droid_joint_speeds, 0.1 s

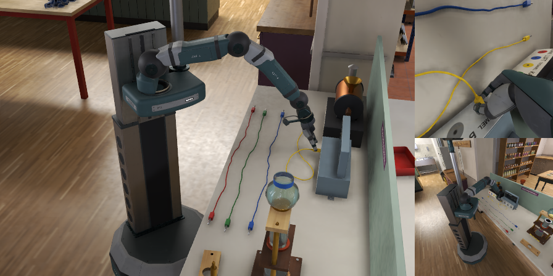R joints -60 71 70 15 -92, 431 564 825, 70 0 -72, -58 60 -56, 5, tips 16 32 124, 16 59 126, 7 45 62. Torso joints 732. Base. Camera 1658 -651 1970, -73 41 -54, 50 87 -2

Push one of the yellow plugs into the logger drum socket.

[0.00, 0.01, -0.01, 0.01, 0.00, 0.92, 0.000, -0.022, 0.000, 0.000, 0.024, 0.000, 0.000, 0.000, 0.000, 0.000, 0.001, 0.000, 0.01]
